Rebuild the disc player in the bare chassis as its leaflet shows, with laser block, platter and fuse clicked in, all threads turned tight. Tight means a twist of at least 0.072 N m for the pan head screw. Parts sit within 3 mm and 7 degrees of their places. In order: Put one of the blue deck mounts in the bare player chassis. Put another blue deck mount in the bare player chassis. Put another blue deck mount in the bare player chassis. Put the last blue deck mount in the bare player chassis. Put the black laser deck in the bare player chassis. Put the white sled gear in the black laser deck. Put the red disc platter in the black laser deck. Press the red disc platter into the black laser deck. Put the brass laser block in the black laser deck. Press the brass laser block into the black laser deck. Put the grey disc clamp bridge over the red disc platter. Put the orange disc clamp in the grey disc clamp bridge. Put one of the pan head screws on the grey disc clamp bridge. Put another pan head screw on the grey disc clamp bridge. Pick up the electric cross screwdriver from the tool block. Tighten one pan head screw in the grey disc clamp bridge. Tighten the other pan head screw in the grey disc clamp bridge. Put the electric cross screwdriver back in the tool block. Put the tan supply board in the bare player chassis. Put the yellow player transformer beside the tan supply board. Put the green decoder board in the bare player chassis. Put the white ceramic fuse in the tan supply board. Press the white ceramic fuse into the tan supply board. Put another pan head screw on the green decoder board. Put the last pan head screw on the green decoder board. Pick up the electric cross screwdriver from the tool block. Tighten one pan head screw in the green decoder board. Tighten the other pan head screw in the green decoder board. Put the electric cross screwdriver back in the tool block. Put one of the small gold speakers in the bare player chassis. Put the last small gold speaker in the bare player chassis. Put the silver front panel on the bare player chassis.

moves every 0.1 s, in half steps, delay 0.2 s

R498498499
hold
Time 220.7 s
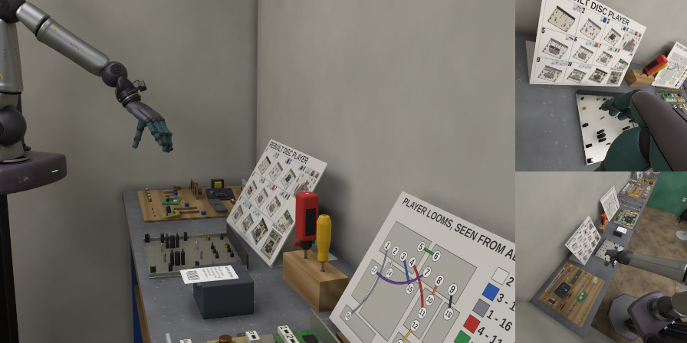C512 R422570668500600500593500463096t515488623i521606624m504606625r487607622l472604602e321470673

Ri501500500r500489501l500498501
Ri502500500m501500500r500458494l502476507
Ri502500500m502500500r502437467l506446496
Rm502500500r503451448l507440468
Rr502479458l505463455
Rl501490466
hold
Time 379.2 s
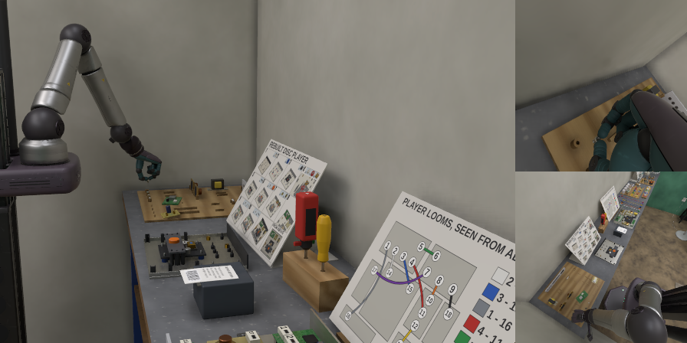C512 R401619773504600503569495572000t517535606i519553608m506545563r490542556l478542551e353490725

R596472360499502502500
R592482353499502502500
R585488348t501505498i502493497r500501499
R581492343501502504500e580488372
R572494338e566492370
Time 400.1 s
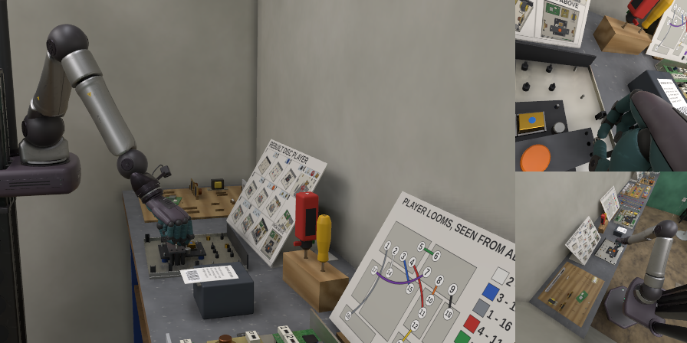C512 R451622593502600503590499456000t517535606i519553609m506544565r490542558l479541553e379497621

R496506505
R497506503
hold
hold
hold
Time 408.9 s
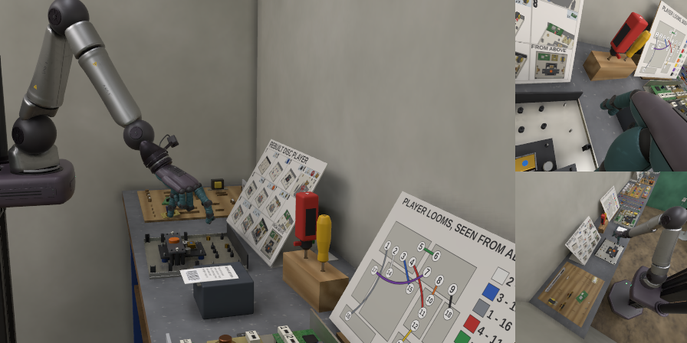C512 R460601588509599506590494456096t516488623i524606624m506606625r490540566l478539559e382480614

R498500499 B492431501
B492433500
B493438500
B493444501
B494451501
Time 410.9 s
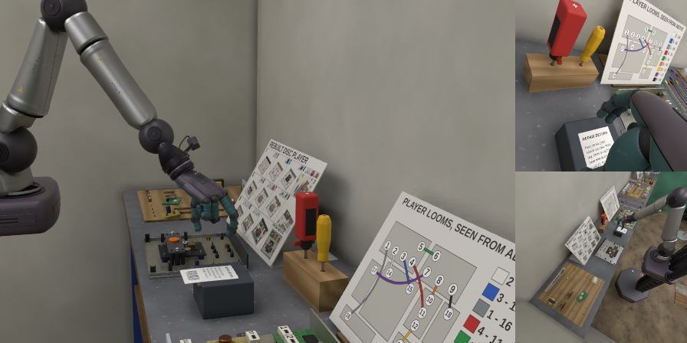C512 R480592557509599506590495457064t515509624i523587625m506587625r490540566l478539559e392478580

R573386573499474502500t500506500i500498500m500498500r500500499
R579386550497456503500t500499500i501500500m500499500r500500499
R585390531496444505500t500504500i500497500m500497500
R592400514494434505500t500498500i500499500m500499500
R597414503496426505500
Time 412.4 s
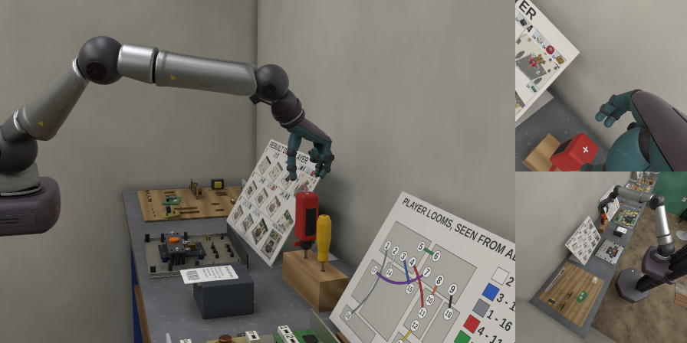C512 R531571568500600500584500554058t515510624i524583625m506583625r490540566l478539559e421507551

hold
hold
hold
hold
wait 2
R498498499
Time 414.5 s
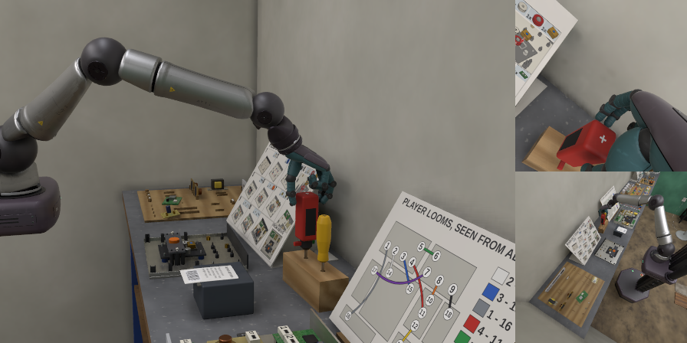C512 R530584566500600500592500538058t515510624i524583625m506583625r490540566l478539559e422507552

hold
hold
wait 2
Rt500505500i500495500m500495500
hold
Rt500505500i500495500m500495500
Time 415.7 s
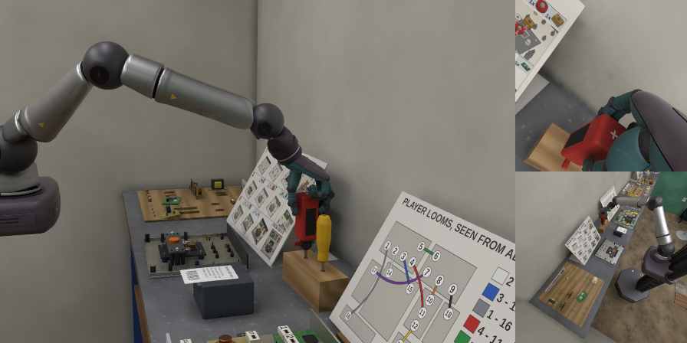C512 R530588566500600500592500538041t515518625i524574626m506574625r490540566l478539559e422508551

Rt501512498i499495499m500495498r500500498
R496498501t502525494i499489497m500490496r500500497l501500498
Rt503534490i498484496m500485495r500500497
Rr500500497l501501497
Rt503533490i498483496m499484495r500500497
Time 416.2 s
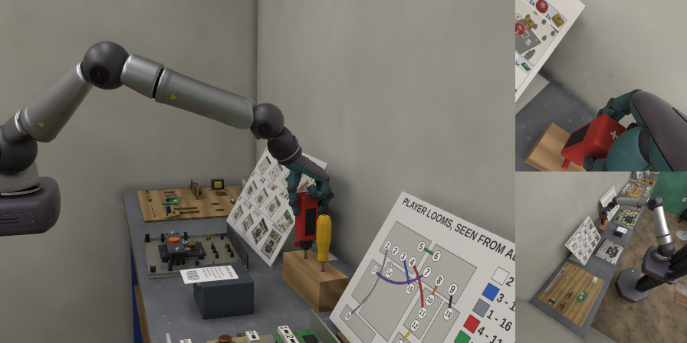C512 R530588566500600500592500538036t515521624i523572625m507572625r490540563l479539557e422508551

Rr500500497l500500498
Rt503533489r500500497l500500498
hold
Rr500501497l500501498
hold
R497494501t502532489m500484494r500501498l500501498
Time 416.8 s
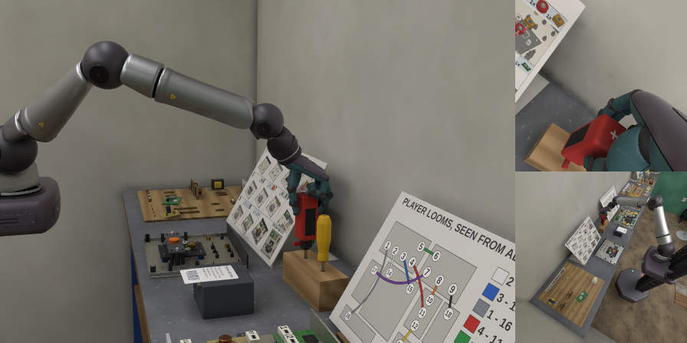C512 R530588566500600500592500538036t515521624i523572625m506572625r490540559l479540554e422508551

R497476501
R498450499
R498420499r500501499l500500499
R497402501
R493396502
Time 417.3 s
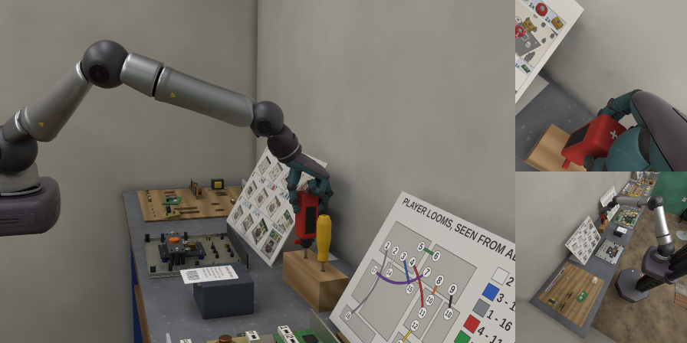C512 R530582566500600500592500538036t515521624i523572625m507572625r490541557l478541552e421506552

R481396507r499502499
R452400519
R422404536
R395420561500504500500
R382438583500506500500
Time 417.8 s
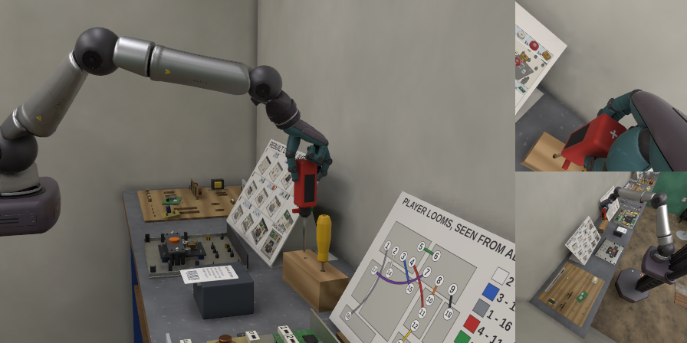C512 R527565568500600500592500538036t515521624i523572626m507572625r490543556l478541551e413496555

R379464600500510500500
R382484610499512502500
R384502615499514502500
R386512615499516502500
R385520613500516500500
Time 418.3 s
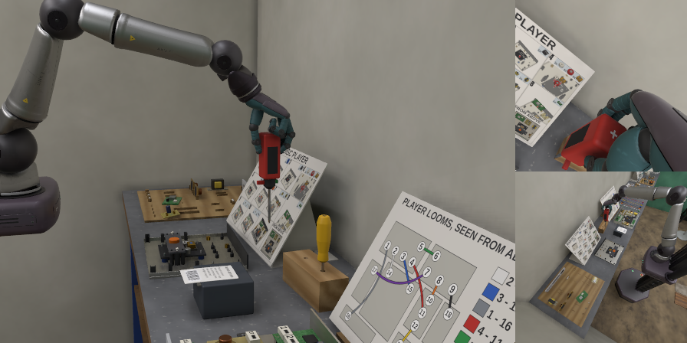C512 R504555586500600499594500533036t515521624i523572625m507572625r490543556l478541551e392479567

R384524610500516500500
R379528605500514500500
R373530597500514500500
R368530587500514500500
R362528578500514500500
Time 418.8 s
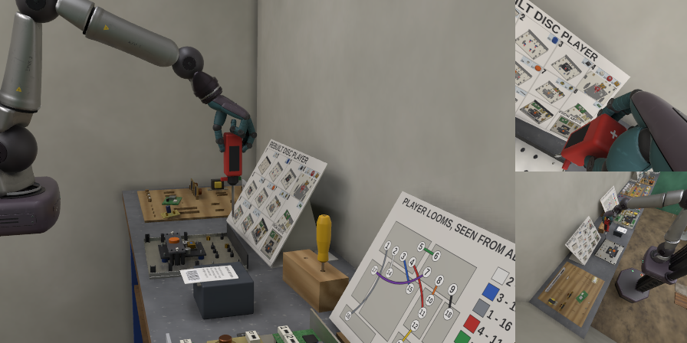C512 R478561611500600499598500521036t515521624i523572626m507572625r490543556l478541551e375472579

R360526567500514500500
R361526555500512500500
R377526539502510501500
R397528527501508503500
R432532516
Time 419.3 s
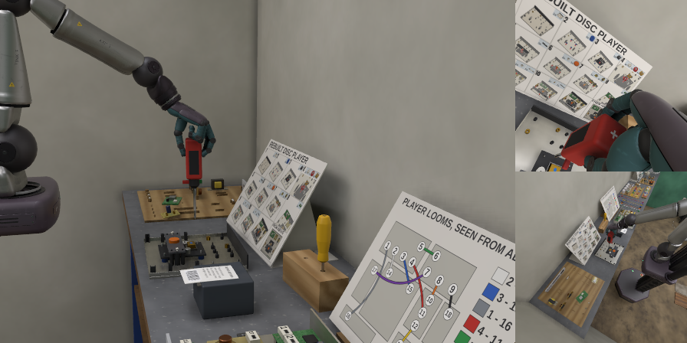C512 R451567625501600499599499513036t515521624i523572625m507572625r490543556l478541551e358470580

R462532509
R484524503
hold
hold
hold
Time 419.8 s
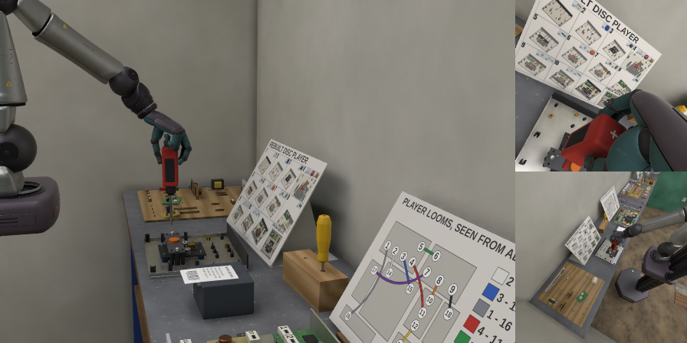C512 R442573627500600499599500511036t515521624i523572626m507572625r490543556l478541551e356470580

hold
Rt504532490i499483495
R499498496
R502498494
R502498494501500498500
hold
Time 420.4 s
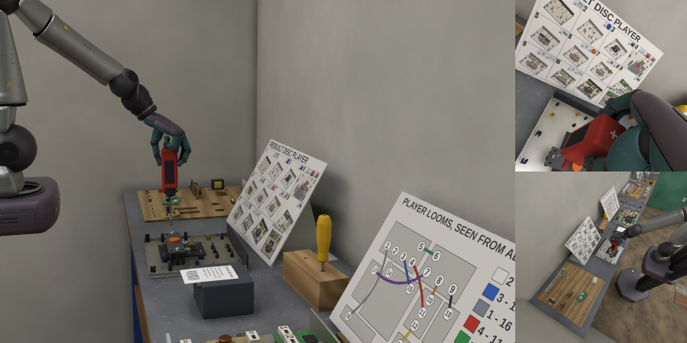C512 R442573627499600500599501511036t516521624i524571625m507572625r490543556l478541551e356470580

hold
hold
hold
R499506496
R502514494501502503500
R502520492
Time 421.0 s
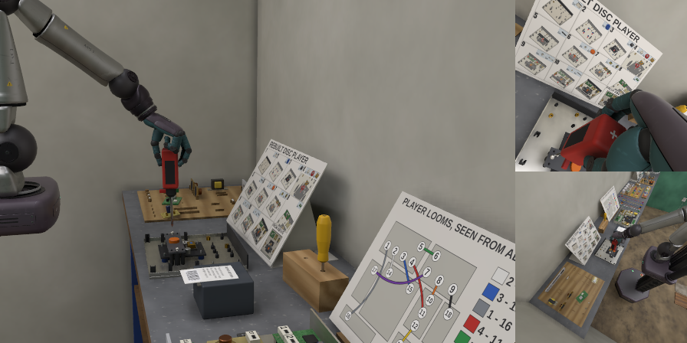C512 R442573627500600500599500511036t516521624i524571625m507572625r490543556l478541551e356470580

R502518494
R499516496
R499514497
R498514499
R498514499
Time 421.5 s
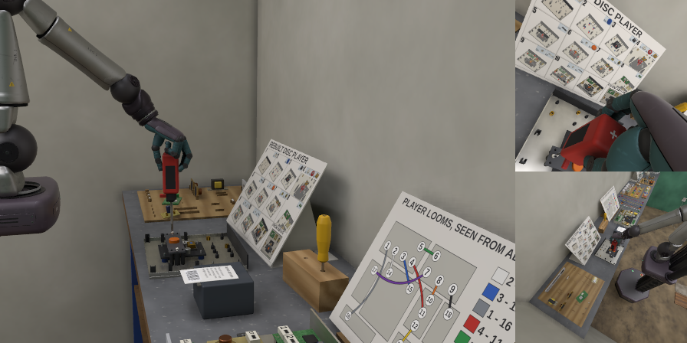C512 R443577626499600500599501510036t516521624i524571625m507572625r490543556l478541551e359470581

R499514497
hold
hold
hold
hold
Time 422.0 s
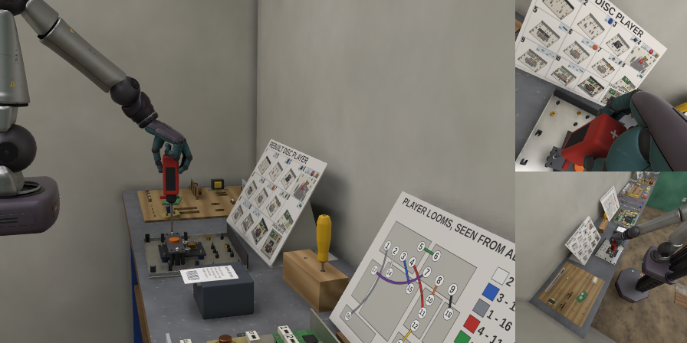C512 R443578626500600501599500510036t515520624i524571625m507571625r490543556l478541551e360470581

hold
hold
hold
hold
hold
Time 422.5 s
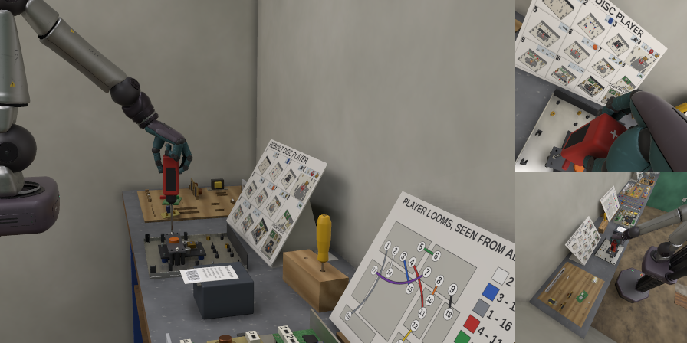C512 R443578626499600501599501510036t515520624i524571625m507571625r490543556l478541551e361470581

hold
hold
hold
hold
hold
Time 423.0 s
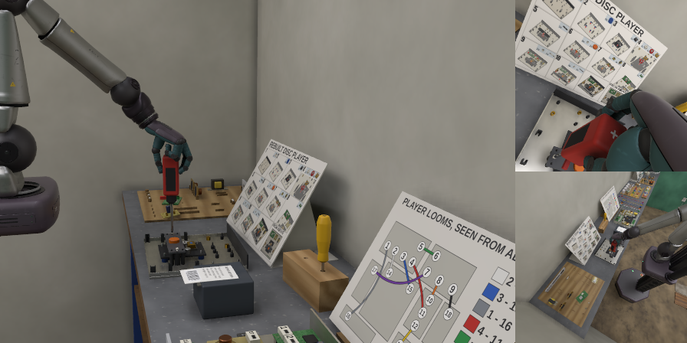C512 R443578626499600500599501510036t516520624i524571625m507571625r490543556l478541551e361470581

hold
hold
hold
hold
hold
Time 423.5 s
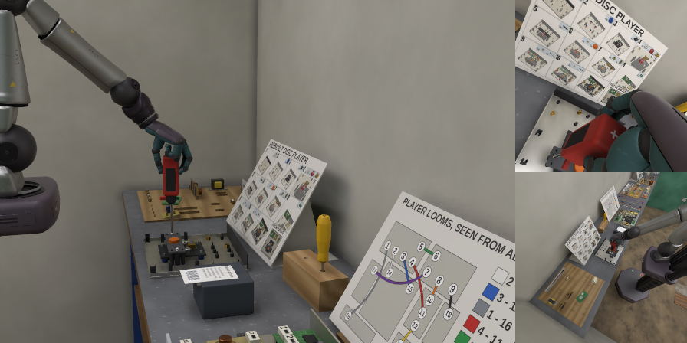C512 R443578626499600500599501510036t516520624i524571625m507571625r490543556l478541551e361470581

Rt504533489i498484496
hold
hold
hold
hold
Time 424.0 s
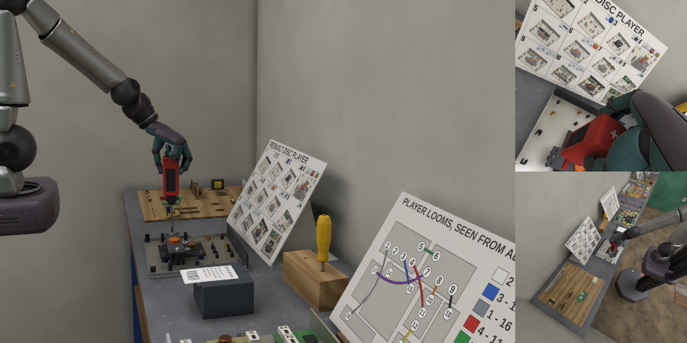C512 R443579626499600500599501510036t515520624i525571625m507571625r490543556l478541551e361470581

Rt512533490m498482494
R498506493t518533490i497488497m497480494
Rt522534489m496480493
hold
Rt524535489
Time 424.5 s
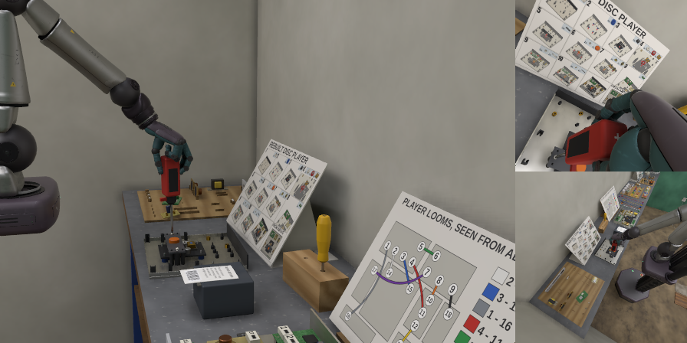C512 R443579627500600501599500512034t503521623i525567625m509573625r490544556l478541551e361470581

Rt525535488
Rt526535488
hold
R498506493497496501500
R498504493497480501500i497488496
R498502493499466502500
